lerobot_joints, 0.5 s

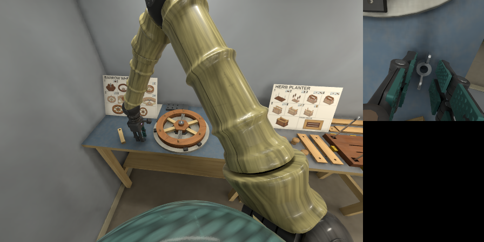R joints 131 -4 20 104 -26 -30 -20, 707 -16 24, 1 0 -100, -86 51 -1, 30. Torso joints 649. Base. Head -24 43. Camera 127 -34 645, 67 -30 -68, -41 -91 0
{"j1.pos": 131.0, "j2.pos": -3.9, "j3.pos": 20.2, "j4.pos": 104.2, "j5.pos": -26.2, "j6.pos": -30.2, "j7.pos": -19.6, "grip.pos": 27, "t1.pos": 649.2, "forward.pos": 0.0, "left.pos": 0.0, "turn_left.pos": 0.0, "pan.pos": -24.3, "tilt.pos": 42.9}

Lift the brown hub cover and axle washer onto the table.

{"j1.pos": 139.5, "j2.pos": 4.4, "j3.pos": 20.1, "j4.pos": 107.9, "j5.pos": -27.2, "j6.pos": -37.3, "j7.pos": -23.9, "grip.pos": 50, "t1.pos": 650.4, "forward.pos": 0.0, "left.pos": 0.0, "turn_left.pos": 0.0, "pan.pos": -24.3, "tilt.pos": 42.9}
